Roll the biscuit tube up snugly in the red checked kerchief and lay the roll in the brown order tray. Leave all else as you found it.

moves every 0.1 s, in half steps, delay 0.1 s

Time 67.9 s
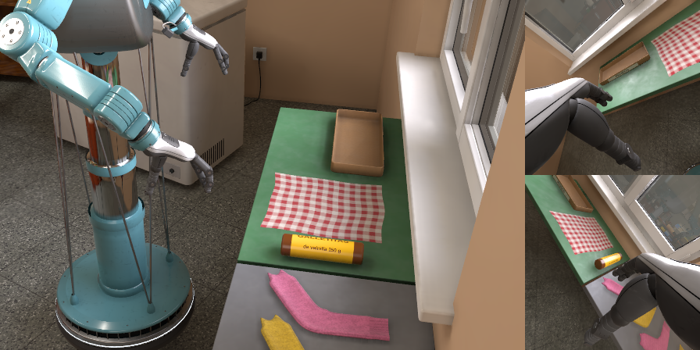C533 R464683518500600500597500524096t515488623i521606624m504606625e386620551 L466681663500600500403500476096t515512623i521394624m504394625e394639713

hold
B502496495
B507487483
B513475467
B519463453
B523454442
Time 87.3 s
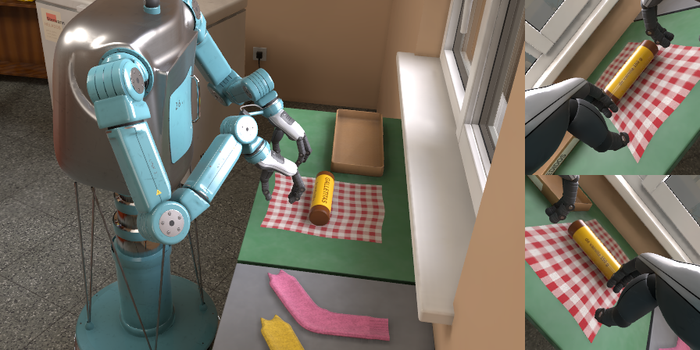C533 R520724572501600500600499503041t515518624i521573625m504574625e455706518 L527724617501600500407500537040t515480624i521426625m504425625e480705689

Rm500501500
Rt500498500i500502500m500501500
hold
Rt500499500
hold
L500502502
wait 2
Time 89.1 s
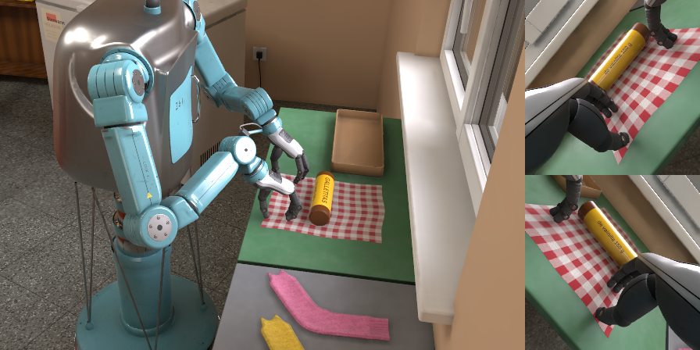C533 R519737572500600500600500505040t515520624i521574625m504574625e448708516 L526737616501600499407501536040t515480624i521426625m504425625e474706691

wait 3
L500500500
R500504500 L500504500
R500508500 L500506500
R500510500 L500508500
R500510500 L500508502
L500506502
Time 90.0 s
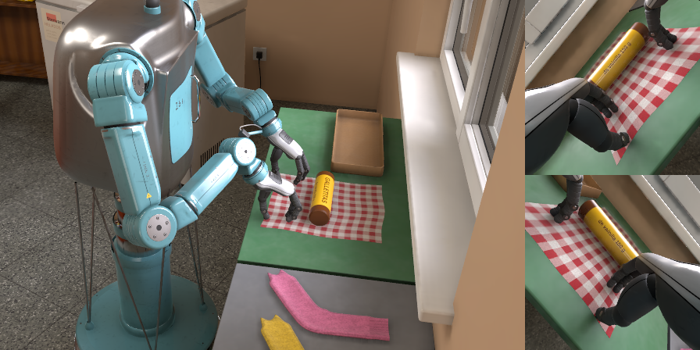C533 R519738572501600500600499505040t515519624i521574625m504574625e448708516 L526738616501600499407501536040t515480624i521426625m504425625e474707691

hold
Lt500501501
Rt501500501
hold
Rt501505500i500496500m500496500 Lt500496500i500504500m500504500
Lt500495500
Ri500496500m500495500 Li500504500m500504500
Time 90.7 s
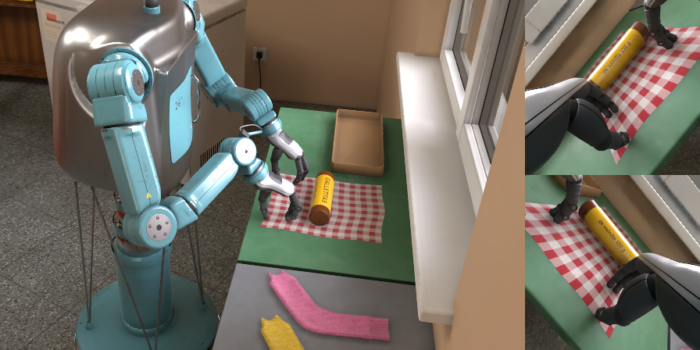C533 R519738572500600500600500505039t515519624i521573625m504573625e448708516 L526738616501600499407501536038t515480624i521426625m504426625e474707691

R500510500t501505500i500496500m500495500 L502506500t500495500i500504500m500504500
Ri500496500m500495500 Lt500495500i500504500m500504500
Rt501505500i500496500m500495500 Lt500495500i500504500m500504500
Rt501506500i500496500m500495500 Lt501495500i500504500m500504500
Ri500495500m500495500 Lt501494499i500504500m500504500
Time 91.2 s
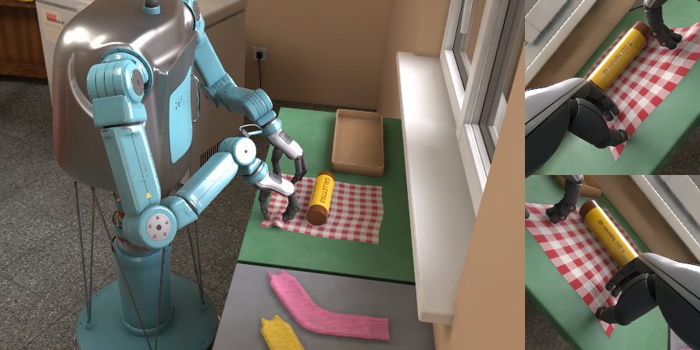C533 R519738572500600500600500505029t514521625i521567625m504565625e448708516 L526738616500600499407501536026t514475625i521434625m504434625e474707691

Rt501506500i500495500m500495500 Lt501494499i500504500m500504500
R500508498t501507500i500495500m500495500 Lt500495500i500504500m500504500
Rt501507500i500494500m500495500 Li500504500m500504500
Rt500508500i500494500m500495500 L500508502t500496500i500505500m500504500
Rt500508500i500494500m500495500 Lt500495500i500505500m500504500
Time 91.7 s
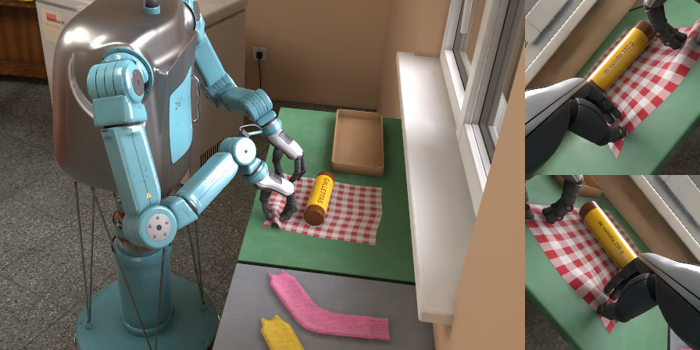C533 R519738572500600500600500505018t515526625i521561626m504558625e448708516 L526738616501600499407501536015t515470625i521439625m504439625e474707691

Rt500508499i500493499m500495500 L502510502t500494500i500505500m500504500
R502510498t501509499i500493499m500495500 Lt500494500i500505500m500504500
Rt501508499i500494500m500495500 Lt500493499i500505500m500504500
Rt500507500i500495500m500495500 L502510502t500493499i500505499m500505500
Rt500507500i500495499 Lt500493499i500506499m500505500
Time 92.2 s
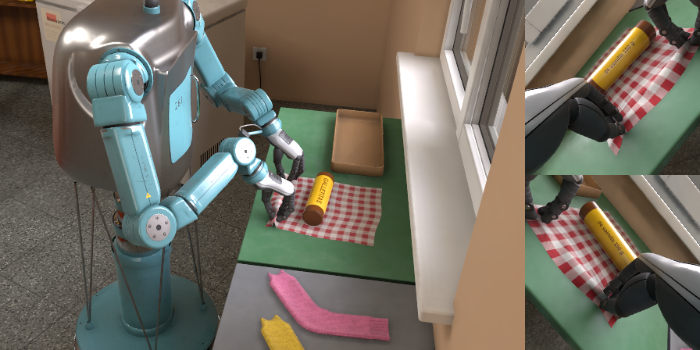C533 R519738572501600500600499505000t515535625i521551626m504550626e448708516 L526738616501600499407501536002t515464625i521448626m504446625e474707691

Rt500508499 Lt500494500m500505500
Rt501509497i500496498m500496498 Lt500494500i500504499m500505500
Rt501517494i499491496m501493496 Lt500493499
Rt502523491i498486494m501491495 Lt501492499
Rt502524491i498485494 L500510502t501492498i499503499
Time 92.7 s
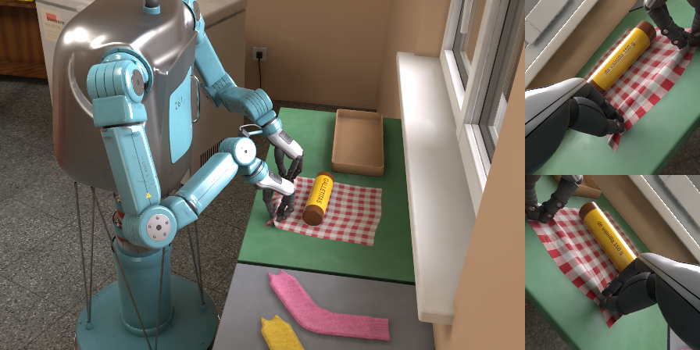C533 R519738572501600500600499505000t515537625i522549625m504549626e448708516 L527738616501600499407501536000t515461626i521451625m504451626e474707691

Lt502484494i499508497m500505497
Lt502477490i498513494m501508495
Lt502476490i498514494
hold
Lt502477491
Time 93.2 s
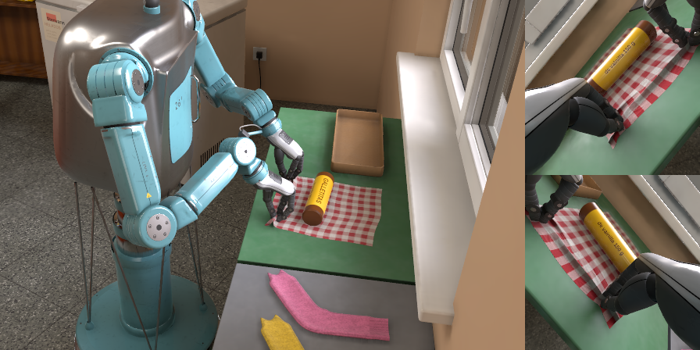C533 R519738572501600500600499505000t514537625i519549625m504548626e448708516 L526738616501600499407501536000t515459625i521452625m505451626e474707691

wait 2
R500496498 L502494500
R502482496 L504478500
R514468497 L514466497
R524464497 L522464495
R530468496 L528470494
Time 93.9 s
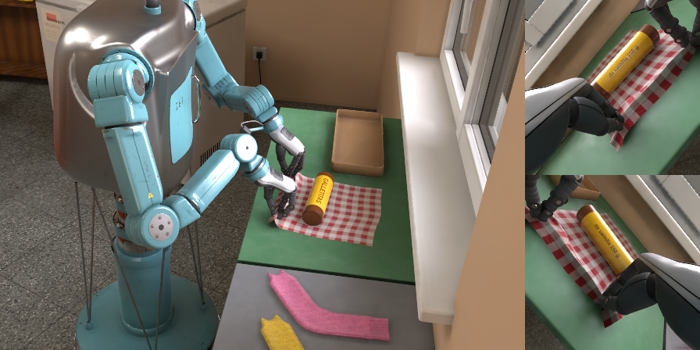C533 R520734571501600500600499505000t514537625i519549625m504548626e450707517 L528734616501600499407501536000t514458625i522452625m505453625e476706690

R526476496 L526476496
R516486497 L516486497
hold
hold
L500500500
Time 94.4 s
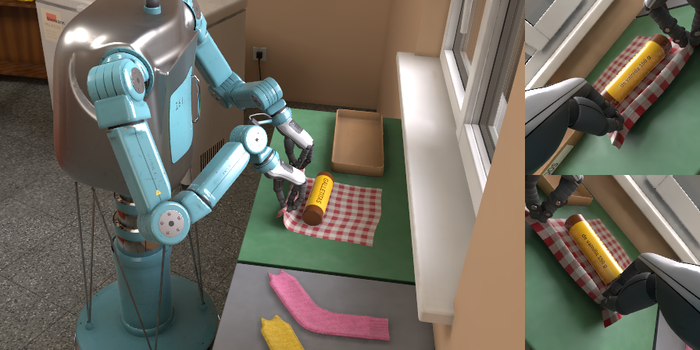C533 R525729571501600500600499505000t514537625i519549625m504548626e455706518 L533729615501600499407501536000t514458625i522452625m505453625e481705687

hold
R508496500 L510496499
R526488496 L526488496
R540480496 L538482492
R546478495 L544478491
R544476495 L544478493
R538480496 L538480494
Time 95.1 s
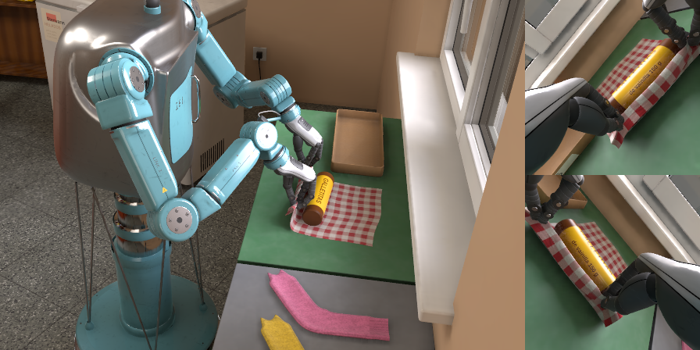C533 R532725570500600500600500505000t514537625i519549625m504548626e461704519 L539725614501600499407501536000t514458625i522452625m505453625e486703684

R528486496 L526488494
L512494497
R504498500500500498500
R500500500 L500500500
hold
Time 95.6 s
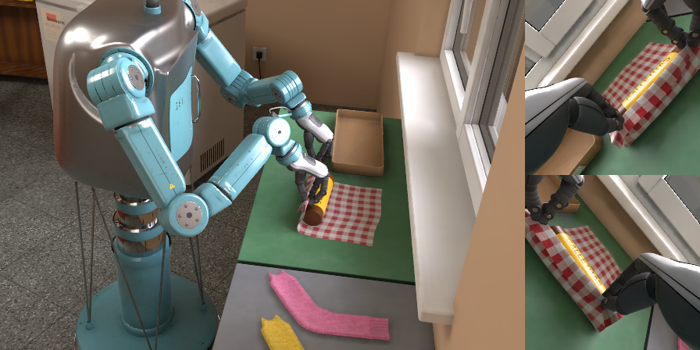C533 R538722569501600500600499505000t514537625i519549625m504548626e466702520 L545722613501600499407501536000t514458625i522452625m505453625e490702682

R502500500 L504500500
R518500497 L518500497
R538500494 L538500494
R550502491 L550502491
R554504491 L554504493
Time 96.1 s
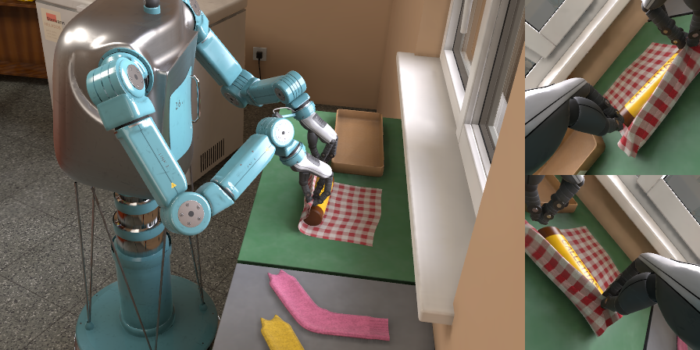C533 R542722569501600500600499505000t514537625i519549625m504548626e468701521 L549722612501600499407501536000t514458625i522452625m505453625e492701680

R548506491 L550506493
R544510491 L544510493t501499500i499497501m499496501
R540514494e520486503 L540516494
R538516494 L540516494
R536516494 L536516494t501495498i500503499m499500500
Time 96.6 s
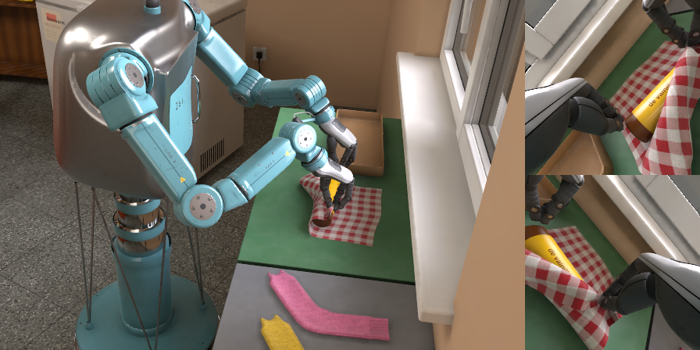C533 R553724567501600500600499505000t514537625i519549625m504548626e474698523 L560724610500600499407501536000t515459625i521450626m505452625e497698675

R530514494 L530512494i500503499m500500499
R518508497t503516494i501493497m501498498 L518508497t501500499i500498500m500496500
R506502500t502501498i502510502m500510500 Lt501509500i500490500m500489501
Rt501491499i502516501m500516500 Lt501514500i500487500m500488500
Rt501488500i501519501m500515500 Lt500513500i500487500m500488500
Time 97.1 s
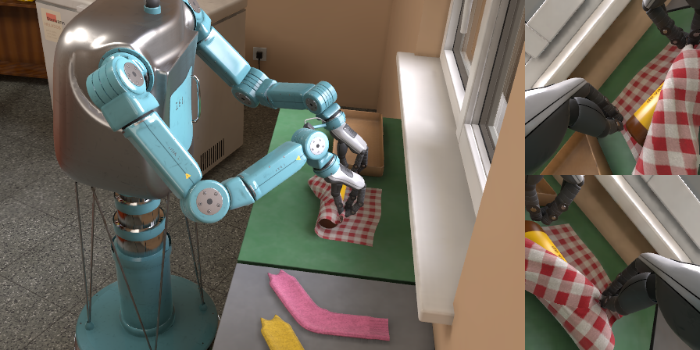C533 R561727565501600500600499505000t514538624i520551626m504551626e477696524 L568727609500600499407501536000t515460624i521446626m504446625e499696673

Rt500488501i501511499m500511500 Lm500492500
Rt500492500i500504499m500505499
Rt500495500
hold
hold
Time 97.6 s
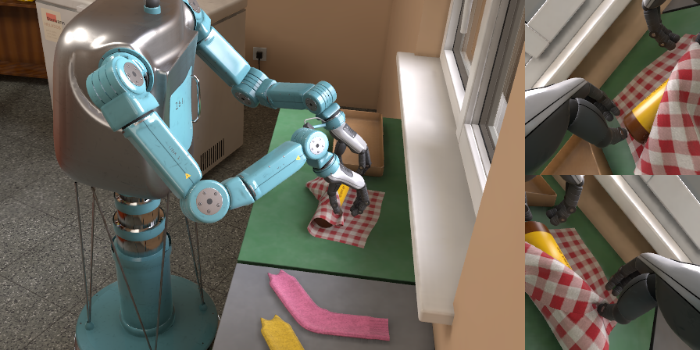C533 R561727565501600500600499505026t515526624i521567625m504567625e477696524 L568727609501600499407501536025t515473624i521433626m504433625e499696673

hold
Rt500500501
hold
Rt500501500
Rt500501500
Rt500502500
L500490500t500503500i500498500m500498500
L500470502
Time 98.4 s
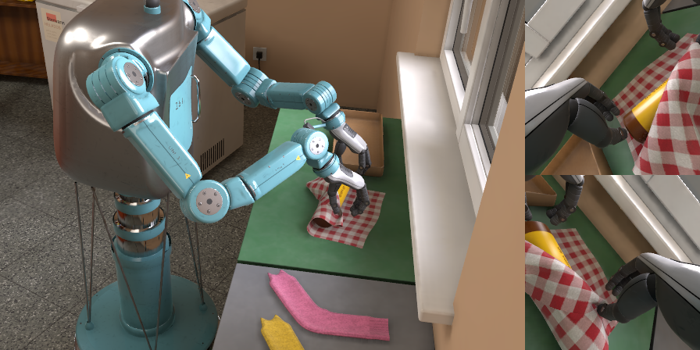C533 R560727565501600500600499505026t515526625i521567625m504567625e477696524 L568727609501600499407501536025t515473624i521433626m504433625e499696673

L492458506t500504500i500496500m500496500
L476458507t500506500i500494500m500494500e505492516
L458470506
L442486505
L438500506500494500500
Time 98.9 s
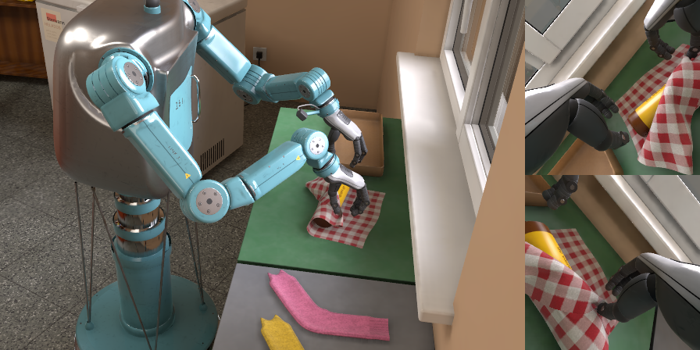C533 R560727565501600500600499505026t515527625i521567625m504567625e477696524 L562718611501600499407501536039t515480624i521426626m504426625e500695675

L446504505500488500500
L458506504502480500500
L466508502502470502500
L472510500500466502500
L474510500500468500500
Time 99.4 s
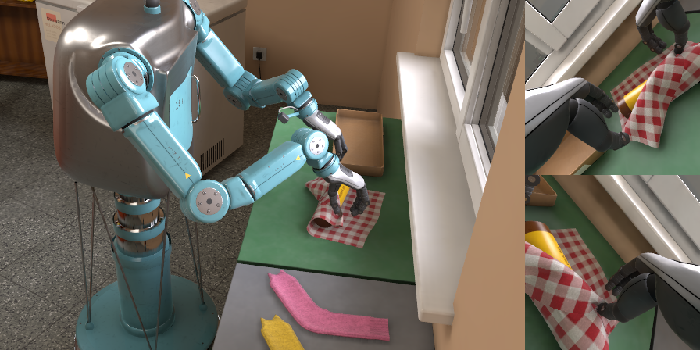C533 R560727565501600500600499505026t515527625i521567625m504567625e477696524 L550719612501600500402501522040t515481624i521426626m504426626e493701676

L480508501502474500500
L486506501502482500500
L492504500
L496502500500498500500
L500500500
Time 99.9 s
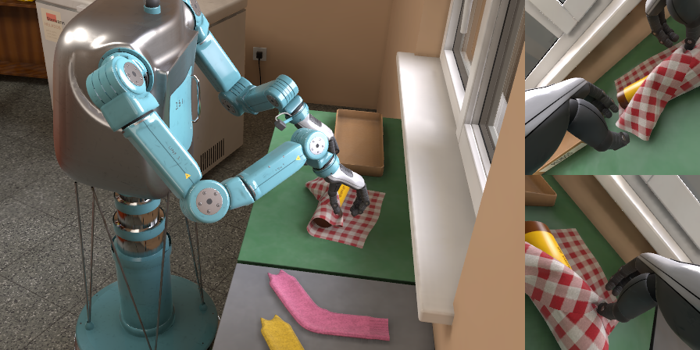C533 R560727565501600500600499505026t515527625i521567625m504567625e477696524 L545721612501600500400501502040t515481624i521426626m504426626e490703672

hold
hold
L495510490500492500500
L489520481500484500500
L483530475500478502500
L482534473500476502500
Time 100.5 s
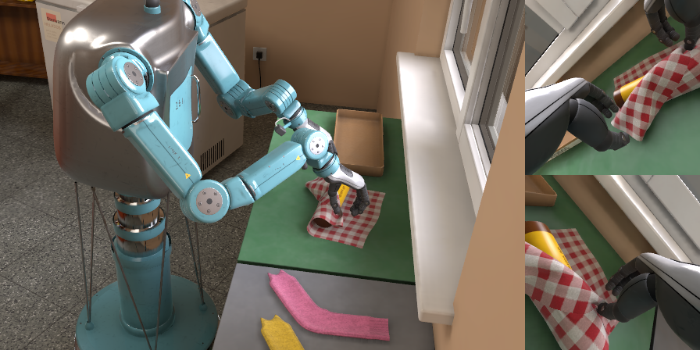C533 R560727565501600500600499505026t515527625i521567625m504567625e477696524 L544724609501600500400501494040t515481624i521426626m504426626e489704669

L487532479500482500500
L493530488500490500500
L498530496
L498532498e494504506
L500530500e495504510
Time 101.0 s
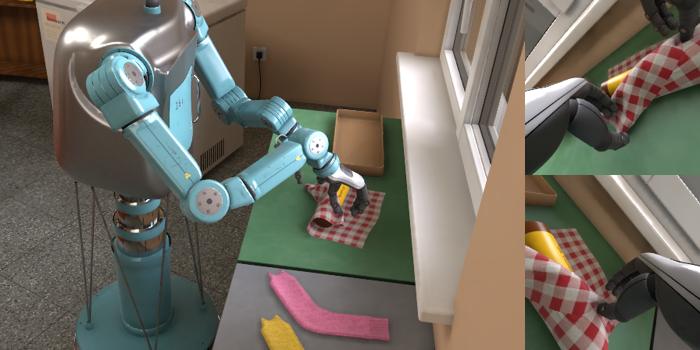C533 R560727565501600500600499505026t515527625i521567625m504567625e477696524 L542732606500600500401500483040t515481624i521426626m504426626e485707663

L500528500e494504508
L500516500
hold
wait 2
L500502502
L500504500
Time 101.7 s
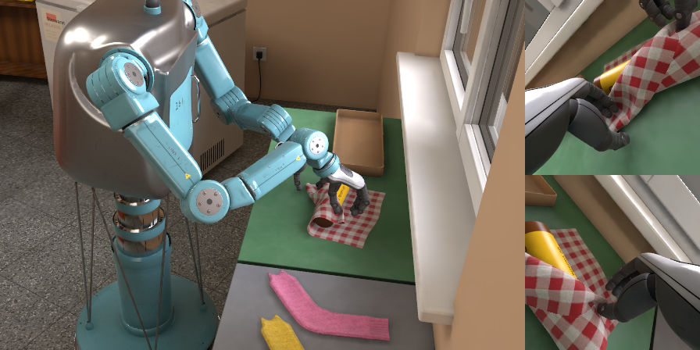C533 R560727565501600500600499505026t515527625i521567625m504567625e477696524 L541737605500600500401500483040t515481624i521426626m504426626e484707664

L500508500
L500510500
L500510500
L498510500500500500500
Li500499499
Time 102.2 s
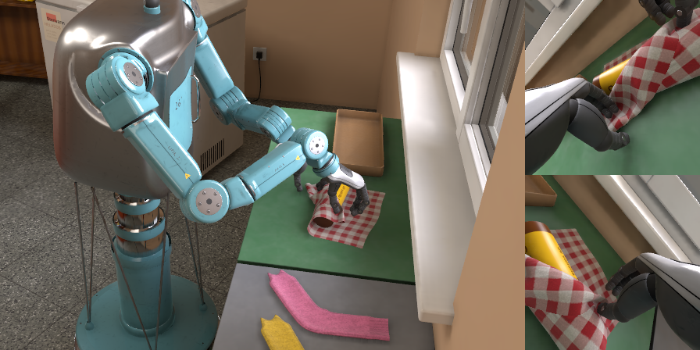C533 R560727565501600500600499505026t515527625i521567625m504567625e477696524 L542738606501600500401501483039t515481624i521427626m504426625e484708665

hold
Li500499500m500499500
hold
Lt500495500i500504500m500504500
hold
Li500504500m500504500
Lt501495500i500504500m500504500
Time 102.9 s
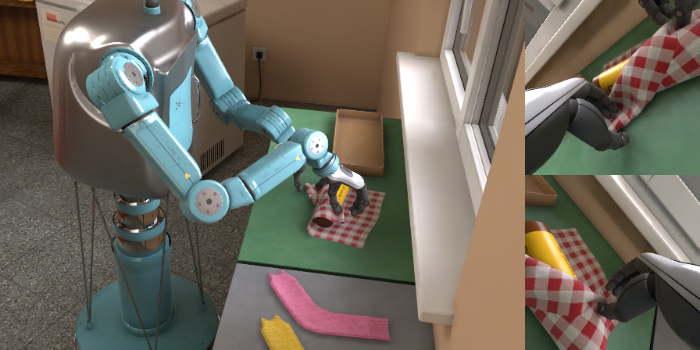C533 R560727565501600500600499505026t515527625i521567625m504567625e477696524 L541738605501600500401501483036t514480624i521428625m504429625e483708665

Lt501495500i500504500m500504500
Li500504500m500504500
Lt501494500i500504501m500504501
Lt501493500i500504501m500504501
Lt501493500i500505500m500504500
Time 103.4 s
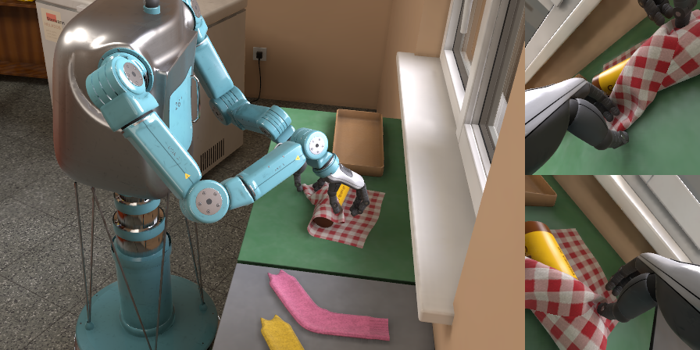C533 R560727565501600500600499505026t515527625i521567625m504567625e477696524 L541738605500600500401500483030t514479625i521434625m504434625e483708664

Lt500494500i500507500m500505500
Lt500494500i500507500m500505500
Lt500493499i500506499m500505500
L500510502t500492499i500507499m500505500
Lt500492499i500506500m500505500
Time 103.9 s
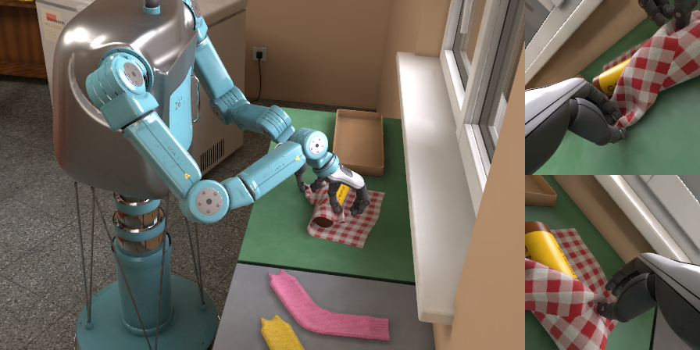C533 R560727565501600500600499505026t515527625i521567625m504567625e477696524 L541738605501600500401501483014t515472625i521443626m504442625e483708664

Lt500493499m500505500
Lt500493500i500506499m500505500
Li500505499m500505500
Lt500494500m500505500
Lt501493498i499505498m500502499
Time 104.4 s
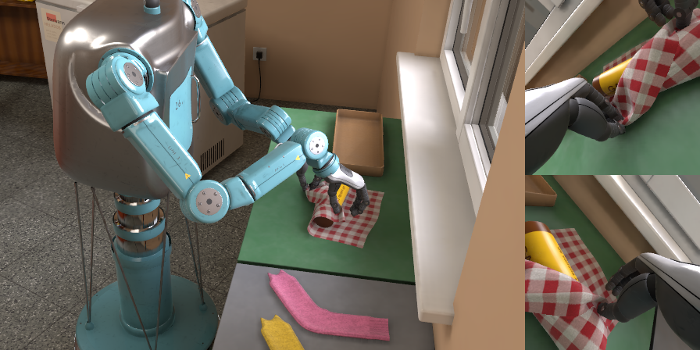C533 R560727565501600500600499505026t515527625i521567625m504567625e477696524 L542738605501600500401501483000t515465625i521450626m504449625e484708664

Lt501485495i499511496m500504498
Lt502477491i498515493m501507496
Lt502476491i498516493
L500508502
Li498516493
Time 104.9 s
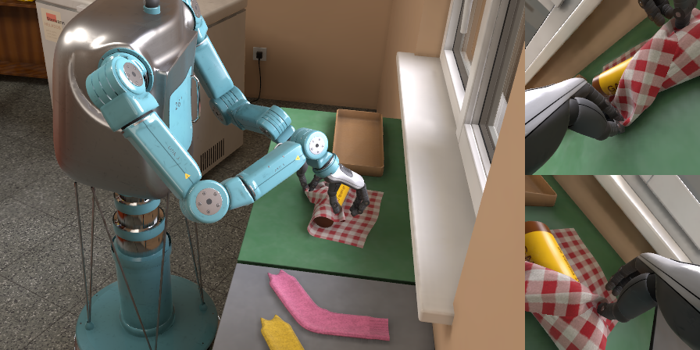C533 R560727565501600500600499505026t515527625i521567625m504567625e477696524 L541738605501600500401501483000t514463625i520450625m505452625e483708664

hold
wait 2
L502494502
L506482502
L510472499
L512470499500504500500
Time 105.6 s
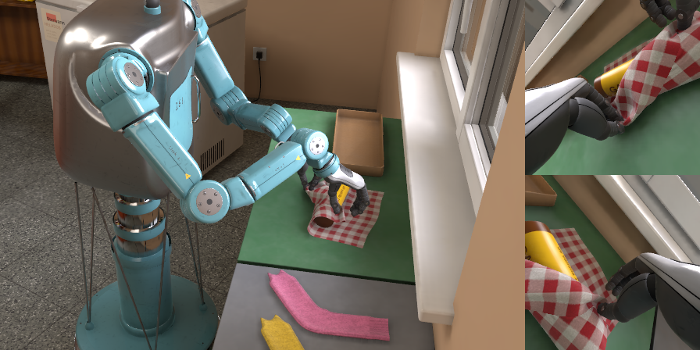C533 R561727565501600500600499505026t515527625i521567625m504567625e477696524 L542736606500600500401500483000t514463625i521451625m505452625e484707664

L514472499500514500500
L516478501500524500500
L522478501500530500500
L524478501500534500500
L526478502500536500500
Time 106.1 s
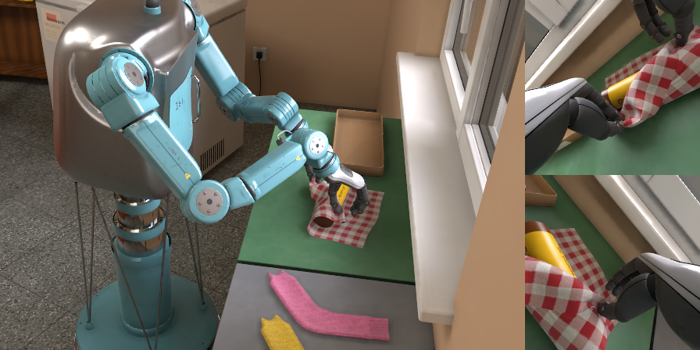C533 R560727565501600500600499505026t515527625i521567625m504567625e477696524 L546729606501600500400501498000t514463625i521451625m505452625e489705667

L526476502498538500500
L526478502498538500500
L528480500500536500500e528474528
L530484500500534500500
L534486498500532500500
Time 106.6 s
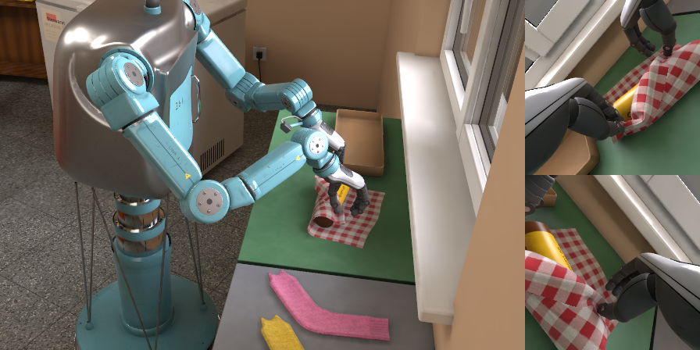C533 R560727565501600500600499505026t515527625i521567625m504567625e477696524 L553724606501600500405501531000t514463625i521451625m505452625e495699674

L540492496500530500500
L546496493500528500500
L546502493498524500500
L540506492498520500500
L534512492500514500500
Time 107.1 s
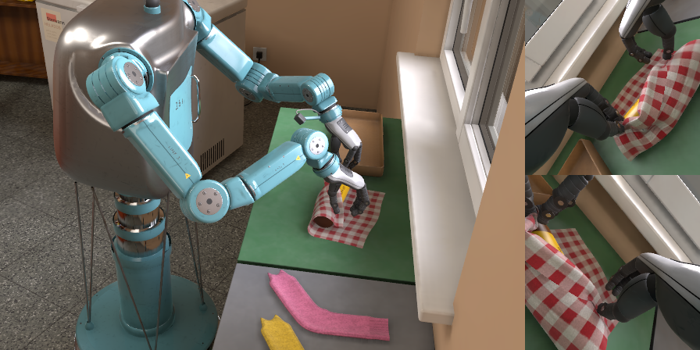C533 R560727565501600500600499505026t515527625i521567625m504567625e477696524 L563722605500600500416500554000t514463625i521451625m505452625e502693675

L532518492
L528522494
L524520495
L514514495
L504510500
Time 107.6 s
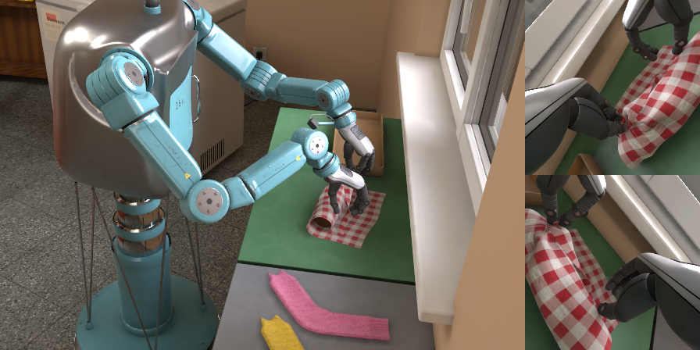C533 R560727565501600500600499505025t515527625i521567625m504567625e477696524 L572726603500600500420500560000t514463625i521451625m505451625e505690671

hold
hold
hold
Lt503480492i499513494m500504497
Lt502492496i500501498m499495499
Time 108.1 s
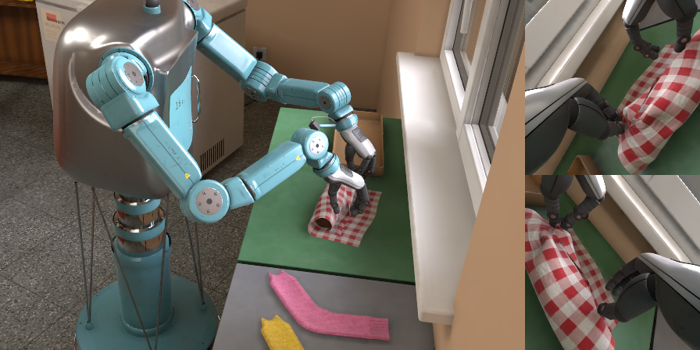C533 R560727565501600500600499505025t515527625i521567625m504567625e477696524 L572727603500600500420500560000t514463625i521451625m505451625e505690671

Lt501505499i500486501m499486500
Lt501511500i499482501m500485500
Lt501514501i499483500m500487501
Li498492500
Lt500506501i499498500
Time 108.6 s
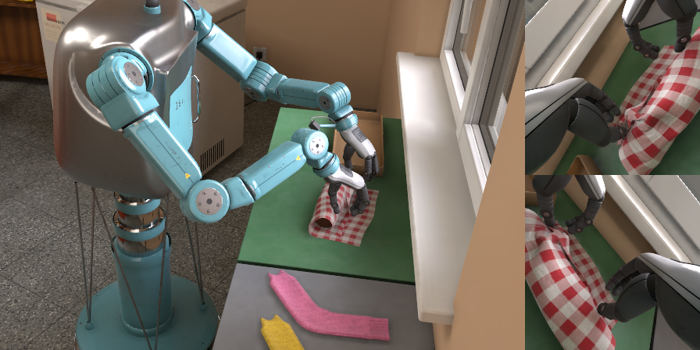C533 R560727565501600500600499505025t515527625i521567625m504567625e477696524 L572727603500600500420500560020t515470624i522435626m504436625e505690671

Lt500504500
Lt500502500
hold
hold
R502480496 L502478504t500499500
R502460492 L504456506
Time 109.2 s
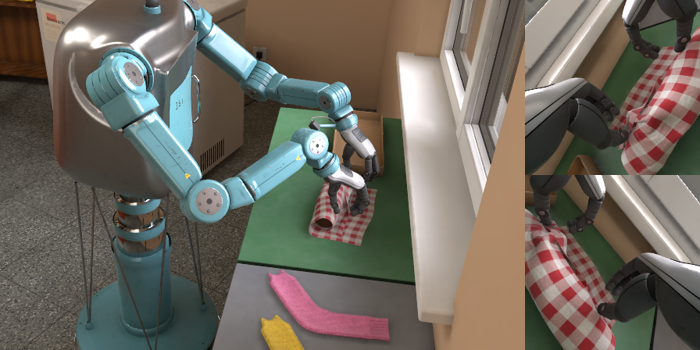C533 R560727565501600500600499505025t515527625i521567625m504567625e477696524 L572727603500600500420500560028t515476624i521433626m504433625e505690671

R499448486 L500446502496498498500t500498500
R491448480 L490452495492494496500
R470460466500496502500 L471472482483488491500
R445476449500494502500 L454490471477482487500t500499500
R428488438500492502500 L444502463473480486500
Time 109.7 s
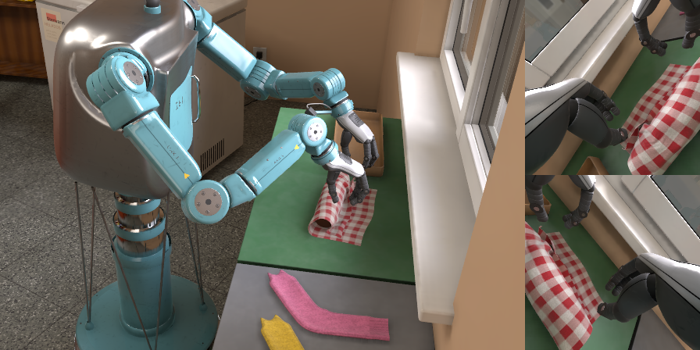C533 R558716561501600500600499506025t515527625i521567625m504567625e477693520 L570716602504600494418507556026t515474624i521433626m504433625e505690673

R424490434500492500500 L442504461471480484500
R424492434500492502500 L440506459471480484500
R424494438500494502500 L440506459471480486500
R431494442500494502500 L442506459471480486500e427544484
R441494451500494502500 L442506461473480486500e437534492
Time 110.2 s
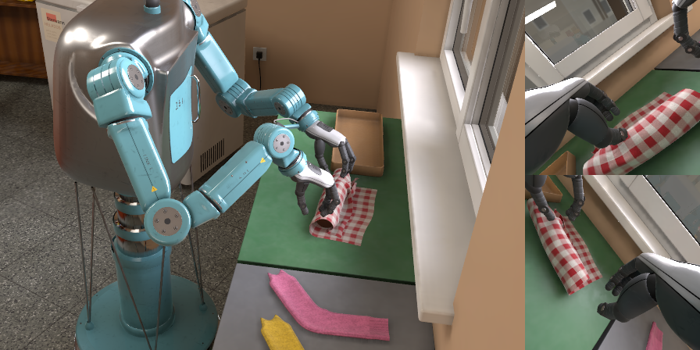C533 R537713543501600500599499513025t515527625i521567625m504567625e460695502 L554717590522592469411533533025t516473624i521433626m504433625e488705672

R458496466 L448506465475480485500e450524495
R475500479500498502500 L456504470477484489500e457518492
R489500491 L471502480484490493500e467512492
L483502487492494494500e477508491
L494502494
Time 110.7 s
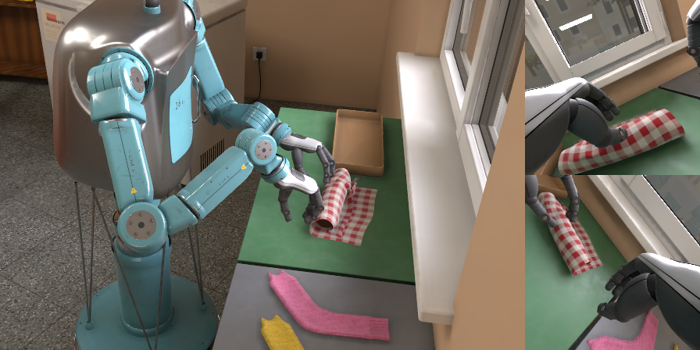C533 R529712536500600500599500516025t515527625i521567625m504567625e450692494 L543717582536582456412546513025t516473624i521433626m504433625e474711670

hold
hold
hold
Lt514495500i500490501m500495502
Lt539476492i502466498m500476504
Lt549457477i504442485m500445498
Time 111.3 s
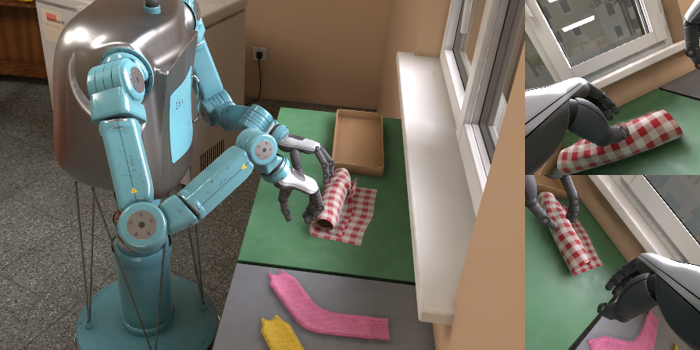C533 R529712536499600500599500515025t515527625i521567625m504567625e450692494 L543717581537582456412547512028t525471625i522426626m504429627e473712669

Lt534444461i505440473m500433484
Lt501443456i503462478m501449479
Lt489463470i501485488m501474483
Lt489484487i500494494m500489491
Lt493496499i500497496m500491491
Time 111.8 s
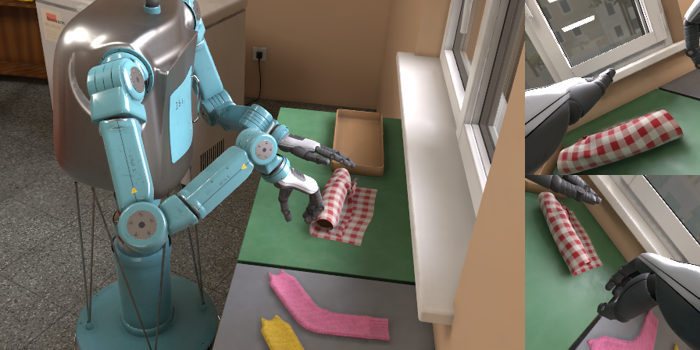C533 R529712536500600500599500515025t515527625i521567625m504567625e450692494 L543717581537582456412547512026t561399575i526361602m505354609e473712669

L500504500t496499501i500497496
L500524498
L504548498t499499500
L506570496500498500500
L508582496
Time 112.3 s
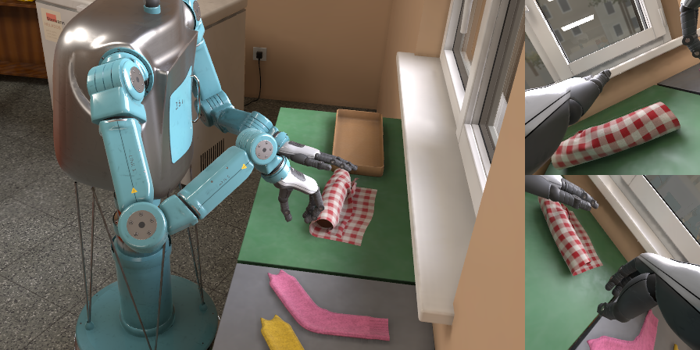C533 R529712536500600500599500515025t515527625i521567625m504567625e450692494 L544724581537582456412547512030t556397575i526357597m504347602e472712669

L506578496e484506493
L506564498e490504493
L502548498e492502492
L498536500
L488524505
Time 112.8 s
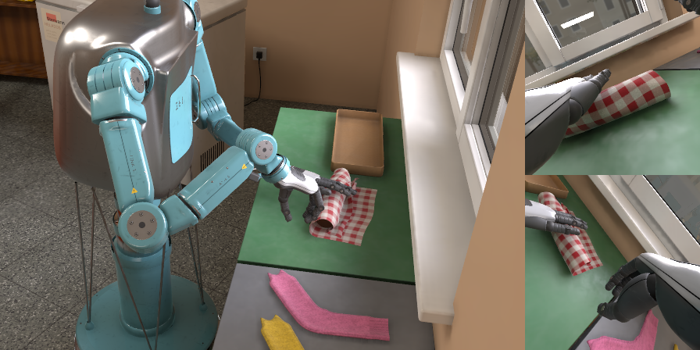C533 R529712536500600500599500515025t515527625i521567625m504567625e450692494 L545741580538582456412547512030t556396575i526357597m504347602e467713667

L477516509
L465506512
L455500517
L451500519
L451498517m499502502
